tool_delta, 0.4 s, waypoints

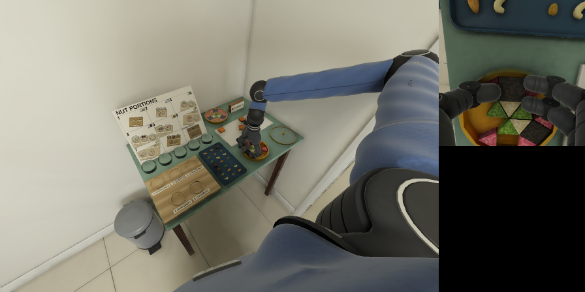R 156 719 606, -2 100 -2, -58 0 81, 27, tips 0 -25 159, 15 24 160, -15 24 161. Base. Camera 1544, 0 74 67, 100 0 0

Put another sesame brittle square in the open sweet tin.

R500500500500500500507t500497500i500504500m500504500 B500500500
